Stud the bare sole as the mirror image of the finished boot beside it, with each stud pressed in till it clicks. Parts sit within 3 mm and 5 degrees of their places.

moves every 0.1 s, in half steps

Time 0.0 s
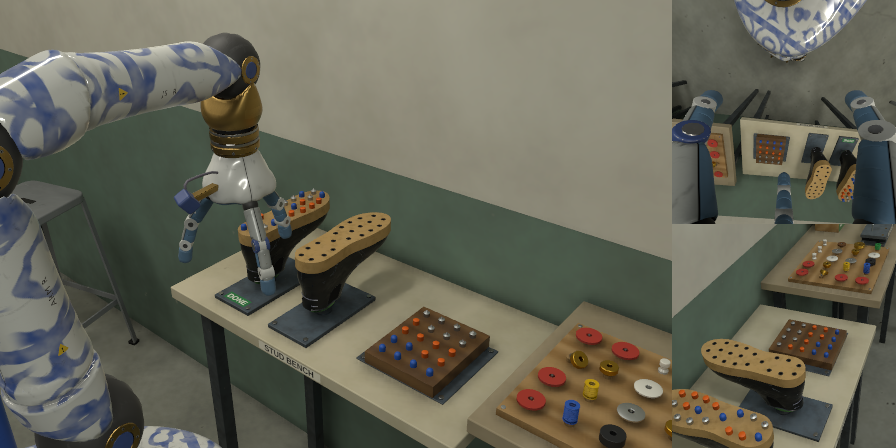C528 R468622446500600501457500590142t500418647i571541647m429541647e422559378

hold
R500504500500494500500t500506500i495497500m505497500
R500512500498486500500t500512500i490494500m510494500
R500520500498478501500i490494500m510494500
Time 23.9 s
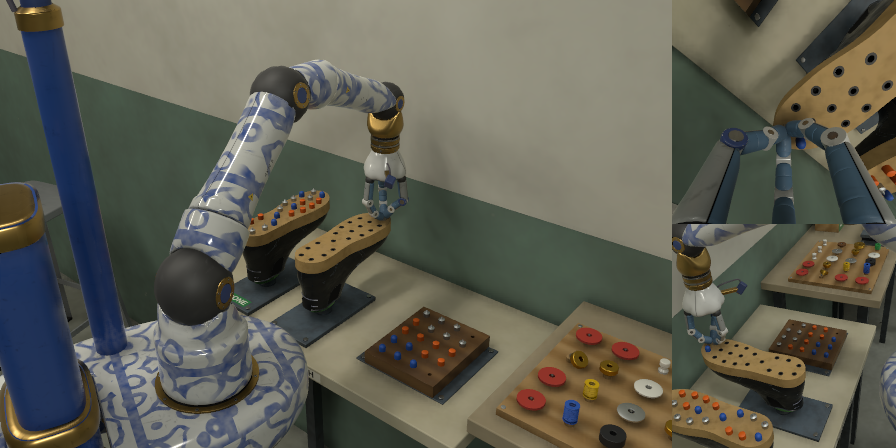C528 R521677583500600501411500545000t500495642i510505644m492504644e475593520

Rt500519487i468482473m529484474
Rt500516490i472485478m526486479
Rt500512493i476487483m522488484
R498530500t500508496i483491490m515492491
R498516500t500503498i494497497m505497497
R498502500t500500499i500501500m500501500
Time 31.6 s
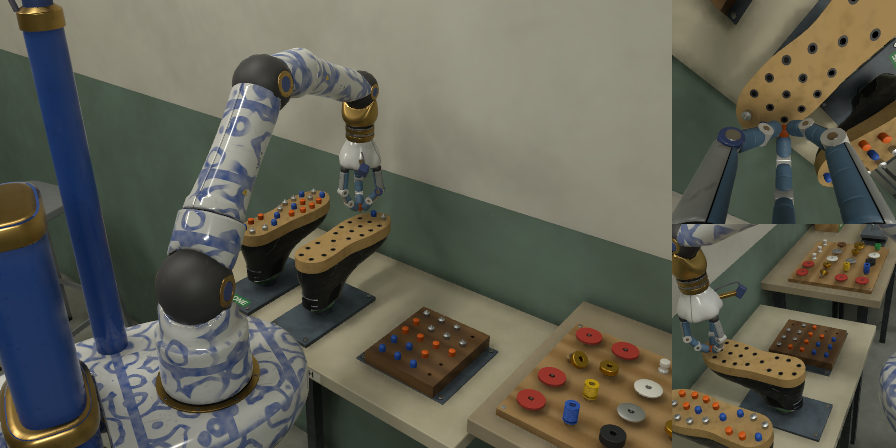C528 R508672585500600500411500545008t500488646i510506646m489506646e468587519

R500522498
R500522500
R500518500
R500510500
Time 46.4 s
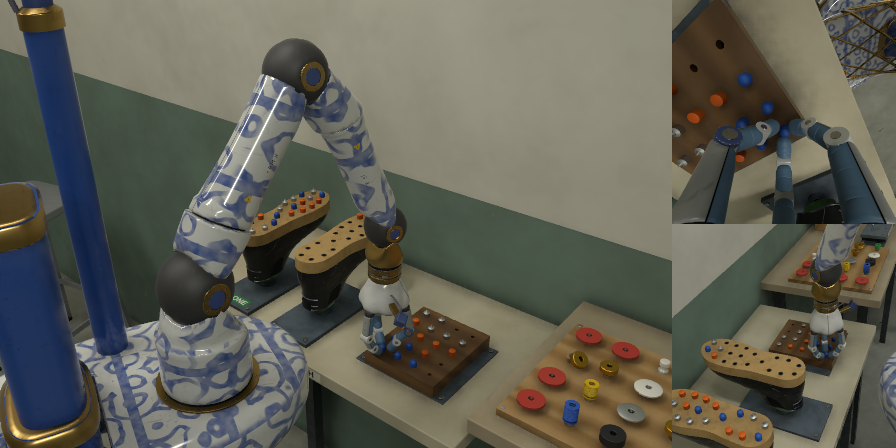C528 R517710511500600500403500525013t500486646i512507646m487507647e483576494

Rt500504500i496498500m504498500
Rt500504500i501500500m501500500
Rt500501499i498498498m503499498
Rt500504498i493496496m507496496
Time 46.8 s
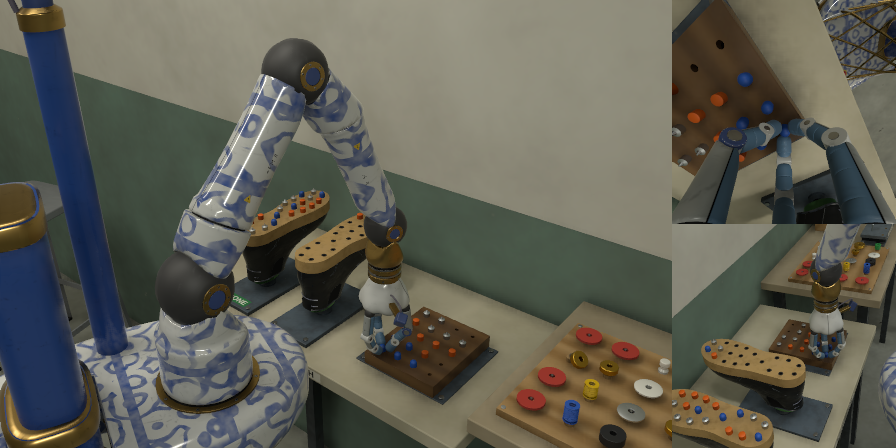C528 R517710511500600500403500525010t500488647i512507647m488507647e483576494

Rt500506496i488493494m511493494
Rt500508496i488494494m511493494
R500496500
R500488500
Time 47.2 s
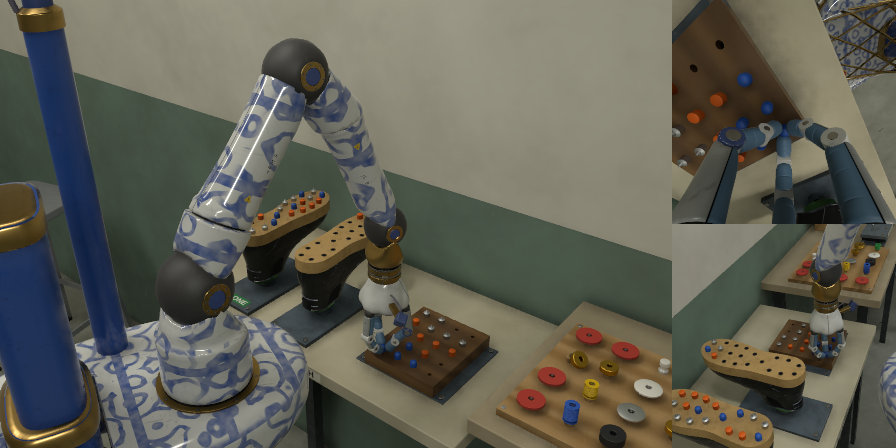C528 R517710511500600500403500525007t500489646i511506646m490506646e483576494

R500474500
R500460500
R501448504e462474487
R501434515e455472483
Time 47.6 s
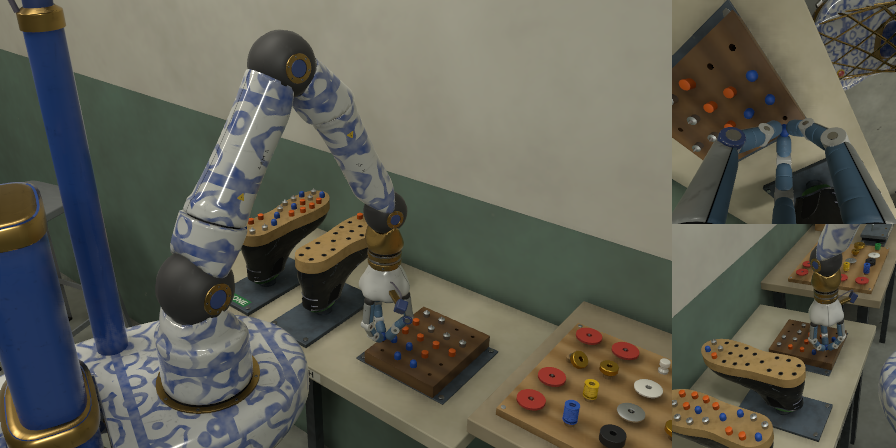C528 R517702512500600500403500525007t500489646i511506646m490506646e477571491

R500424533
R502420552498502500500
R502424568
R503430581500502500500
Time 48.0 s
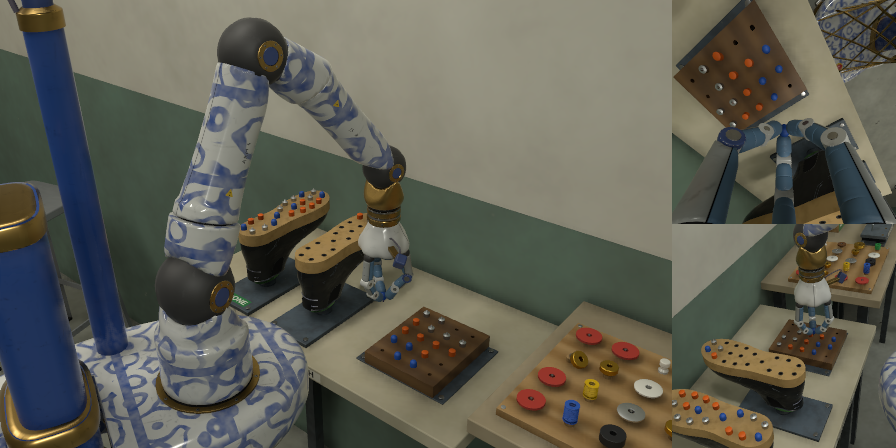C528 R517684522500600499403500526007t500489646i511506646m490506646e469567488

R502436587
R501442591500502500500
R502452595
R502462601500502500500
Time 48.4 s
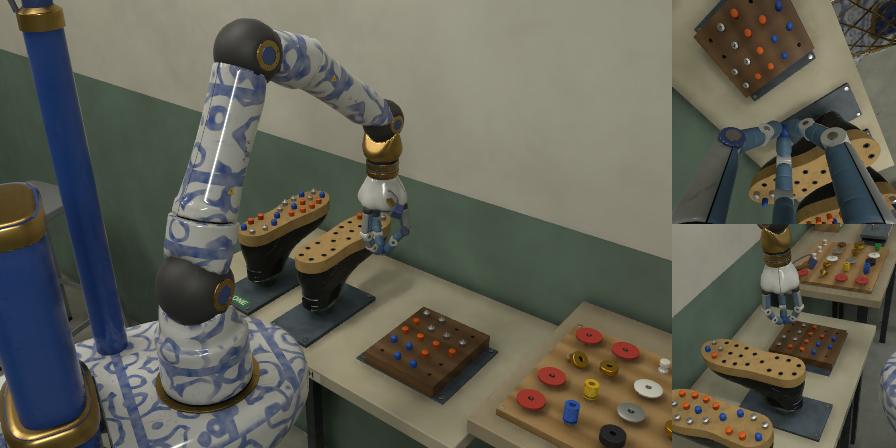C528 R518671542500600499404501527007t500489646i511506646m490506646e467568493

R502476603502504500500
R501488605e509540564
R502498601
R500508595500502500500
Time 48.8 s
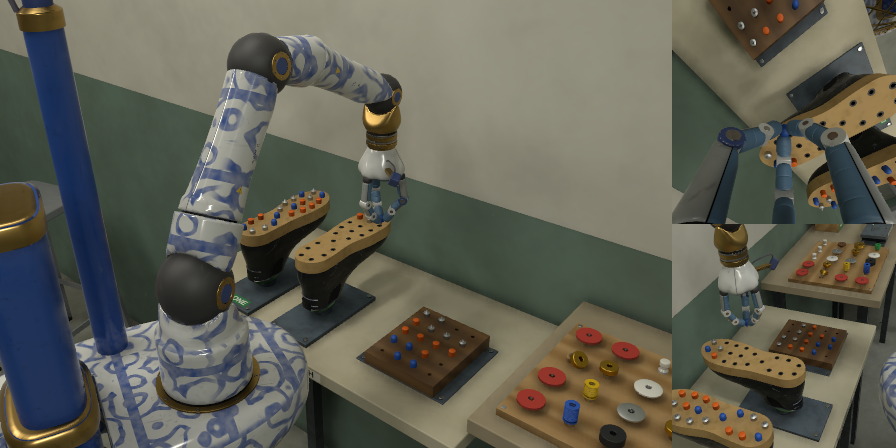C528 R518668562500600499404500529007t500489646i511506646m490506646e470577506

R501518572
R501524546
R501520523
hold
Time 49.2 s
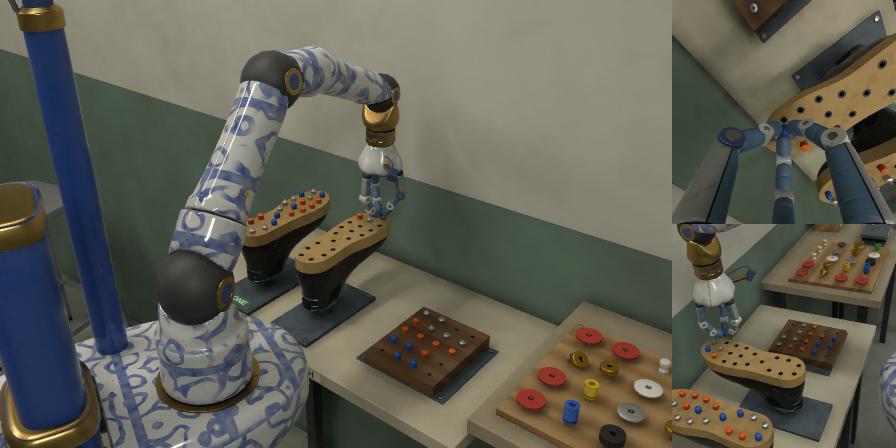C528 R518672576500600498405500530007t500489646i511506646m490506646e472585515

hold
hold
R500500500502500500500
hold
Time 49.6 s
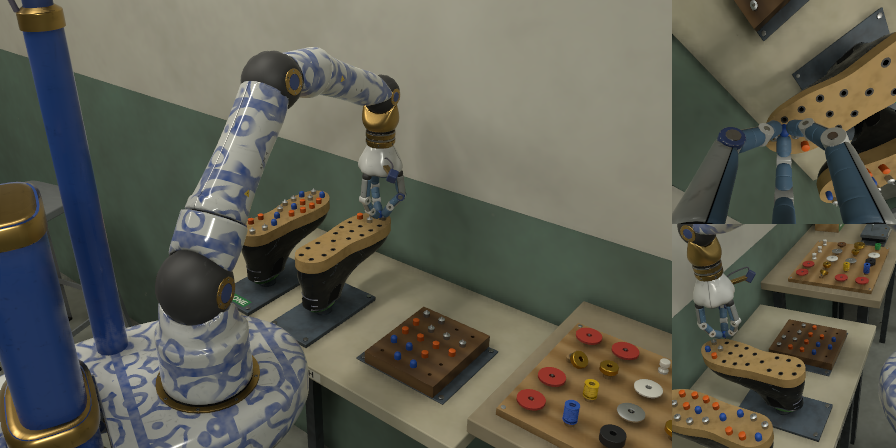C528 R518672576500600499405500530007t500489646i511506646m490506646e472585514

Ri489496494
hold
hold
R500510498
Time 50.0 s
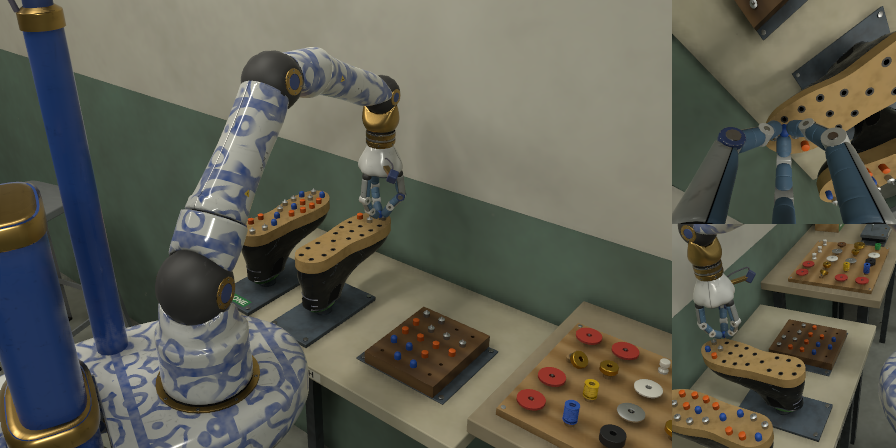C528 R518672576500600500405500530007t500489646i510506646m490506646e473585514

R500520500
R500522500
R500518500
hold
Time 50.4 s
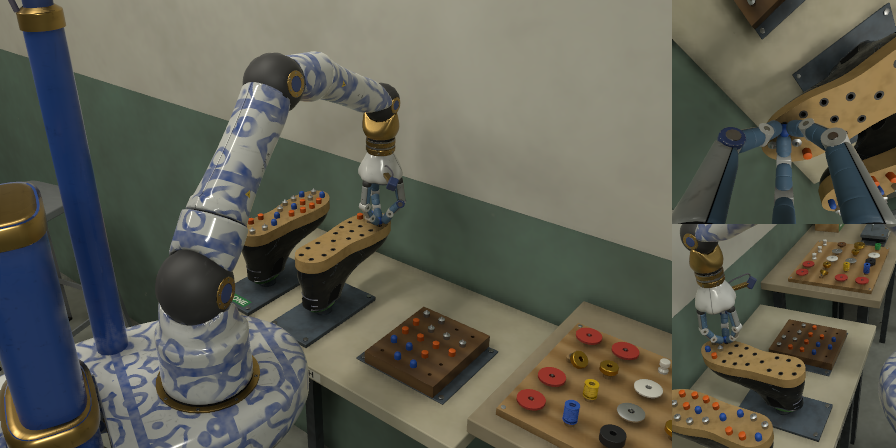C528 R518677576500600500405500530007t500489646i510506646m490506646e473586515

R500502500
hold
hold
R500502500t500504498i494498497m505497497
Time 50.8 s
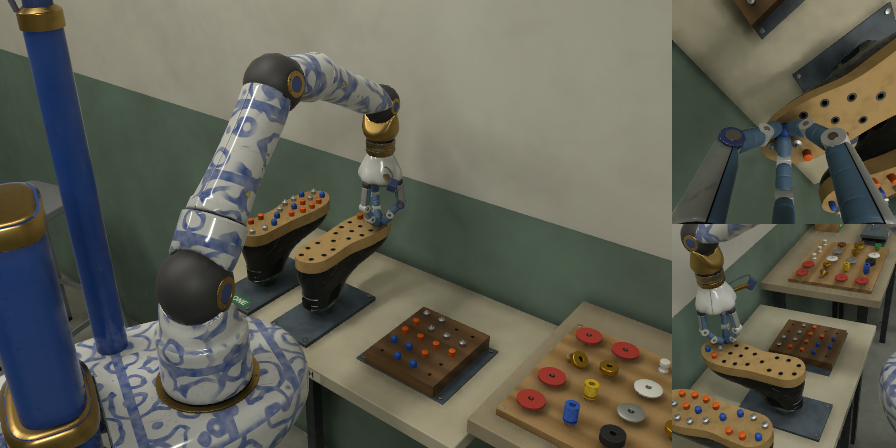C528 R518677576500600500405500530007t500489646i510506646m490506646e473586515

Rt500501500i499500500m501500500
Rt500499500i501500500m499500500
R500500500t500498500i501501500m499501500
Rt500498499i502501499m498501499
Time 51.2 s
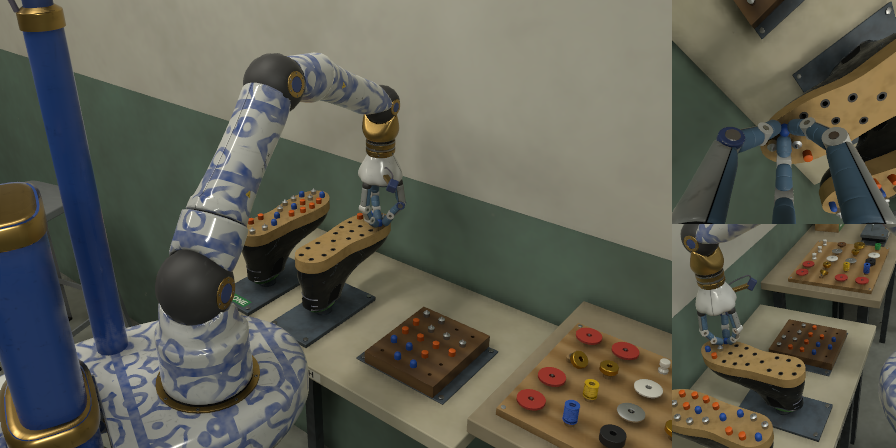C528 R518677576500600500405500530011t500487646i512507647m488507647e473586515

Rt500497500m498501500
Rt500498500i502501500m498501500
R500498500t500498500m498501500
R500488500m498501500
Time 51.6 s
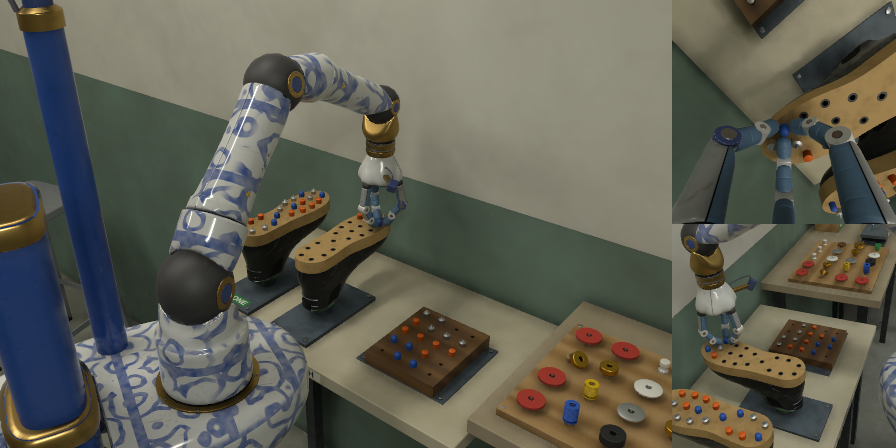C528 R518677576500600500405500530015t500484646i514508646m487508646e473586515

R500478500t500499500
R500484498i501501500
R500494498
hold
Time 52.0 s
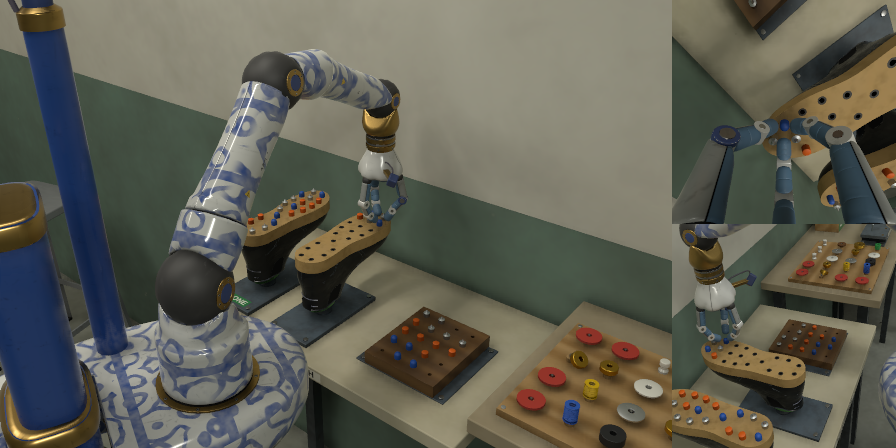C528 R518674576500600500405500530018t500484646i515508646m485508646e473585515

hold
Rt500504500i496498500m504498500
hold
hold
Rt500504500i496498500m504498500
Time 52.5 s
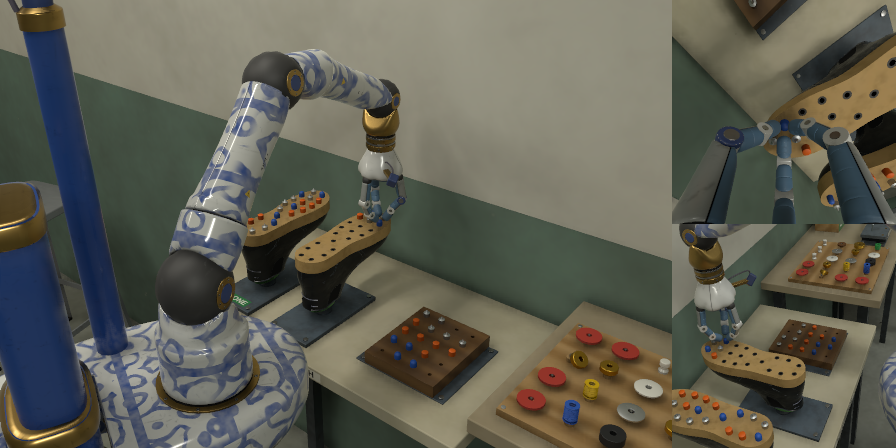C528 R518674576500600500405500530011t500487646i512507646m488507646e473585515

Ri496498500m504498500
Rt500504500i496498500m504498500
Rt500504500i496498500m504497500
Ri496498500m504497500
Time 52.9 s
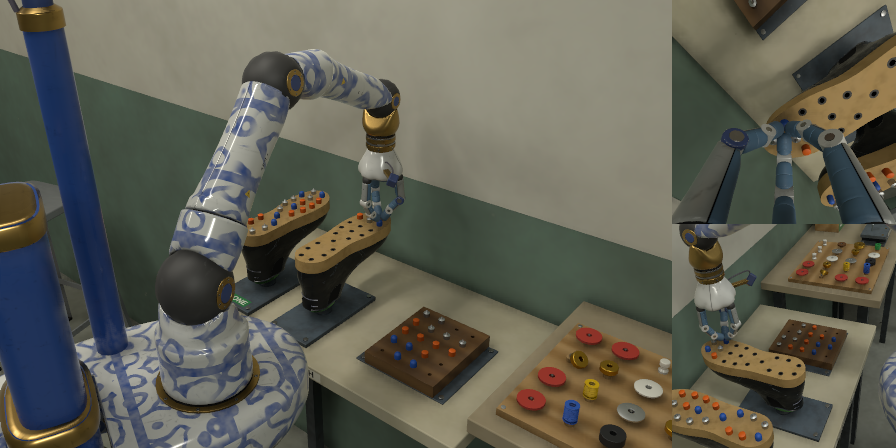C528 R518674576500600500405500530002t500491646i508505646m492505647e473585515

Rt500504501i496497500m504497500
Rt500503498i495497497m505497497
R500506500t500504498i494497497m506497497
R500518500t500505497i494496496m507496496
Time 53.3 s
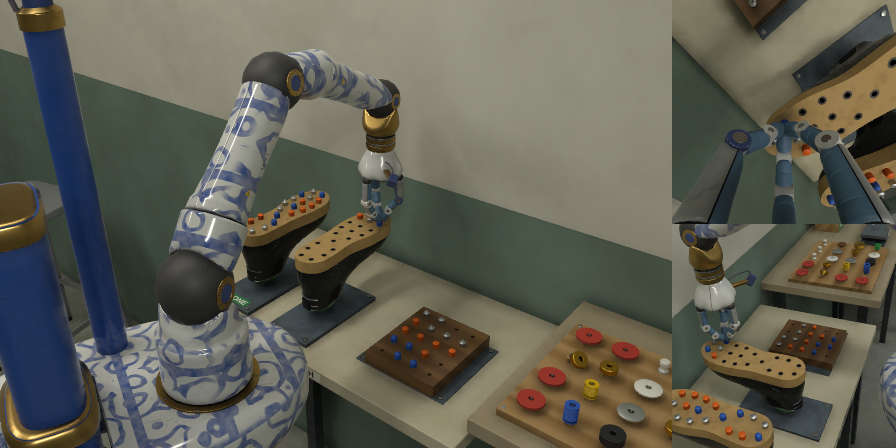C528 R518675576500600500405500530000t500492647i507504647m494504647e473585515

R500526500t500505498
R500532500t500507497i491495495m509495495
R502534500
hold
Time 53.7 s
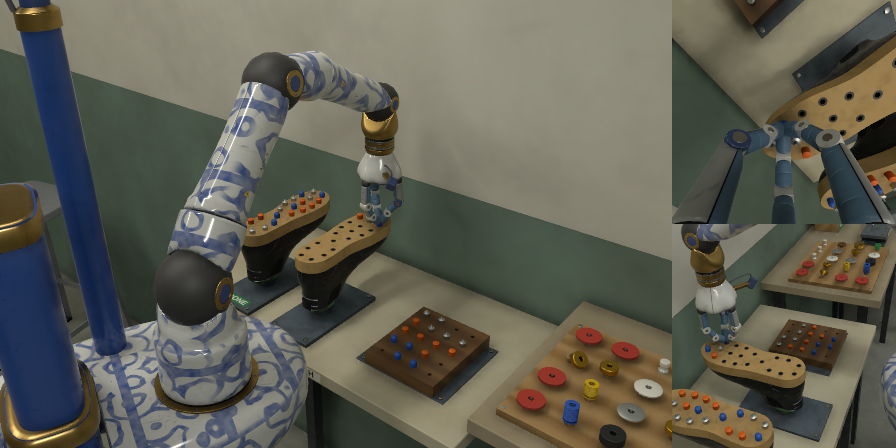C528 R518676576500600501405500530000t500493647i507503646m494503646e473586515

hold
R502510500t500506498i492496497m508496497
R505486497t500499499i499500499m501500499
R511466480498502500500t500492500i506504500m494504500
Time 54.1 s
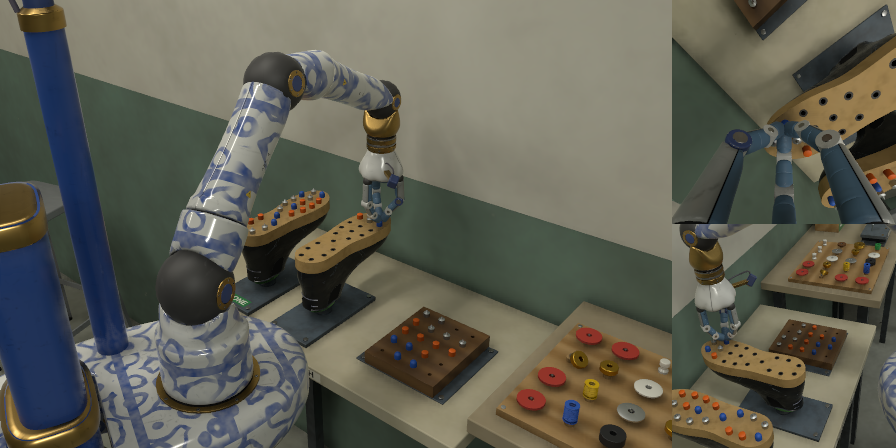C528 R519674576500600500405500530000t500492647i507504647m493504647e473585514

R519456457500504500500t500489500i509505500m491505500
R531470429500504500500m492505500e497464462
R542492409500504500500
R544512402500506500500
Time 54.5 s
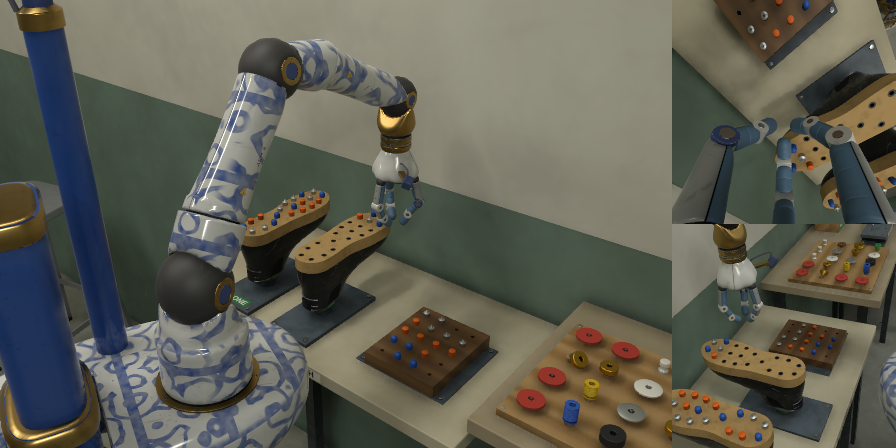C528 R526669559500600500406500534019t500482647i515509647m485509647e473578506

R545526400498506500500
R544534404498506500500
R543538405500506500500
R541544407500506500500
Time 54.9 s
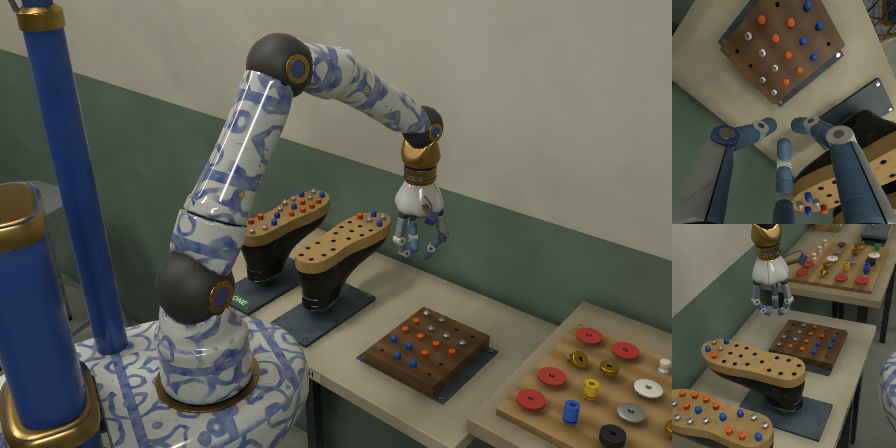C528 R536677538500600500408500538020t500482647i516509647m485509647e477575498

R541546407498506500500e525504483
R540550409498506500500e528508488
R539554413500506500500e536512486
R538562417500506500500
